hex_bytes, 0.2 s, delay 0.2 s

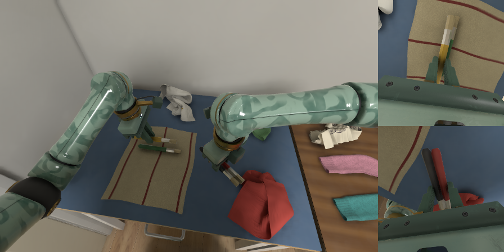R 90 455 221, 1 100 0, 77 -1 64, 29. L -129 473 322, 27 96 -3, -15 1 -99, 14. Base. Head 0 52. Camera 1306, 0 79 62, 100 0 0

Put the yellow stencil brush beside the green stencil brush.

800800800800800800C2980989C8BF800800800E54800800800800800
